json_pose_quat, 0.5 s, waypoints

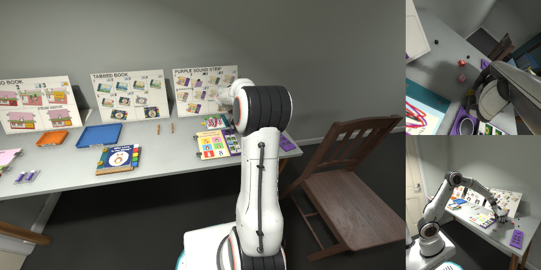R 646 -212 8, 0 0 -100, -2 -100 0, 3, tips 24 48 155, 26 83 157, 9 62 96, -14 58 86, -30 57 78. Base. Camera 22 141 639, 70 -13 -70, -19 -98 0
{"arm": {"position": [0.646, -0.212, 0.008], "rotation": [0.002, -1.000, 0.008, 0.000], "gripper": 0.003, "thumb": [0.024, 0.048, 0.155], "index": [0.026, 0.083, 0.157], "middle": [0.009, 0.062, 0.096], "ring": [-0.014, 0.058, 0.086], "little": [-0.030, 0.057, 0.078]}, "base": [0.000, 0.000, 0.000]}

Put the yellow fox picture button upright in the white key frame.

{"arm": {"position": [0.618, -0.173, 0.063], "rotation": [0.002, -1.000, 0.004, 0.002], "gripper": 0.001, "thumb": [0.025, 0.056, 0.152], "index": [0.027, 0.076, 0.154], "middle": [0.009, 0.063, 0.090], "ring": [-0.015, 0.059, 0.080], "little": [-0.031, 0.059, 0.073]}}
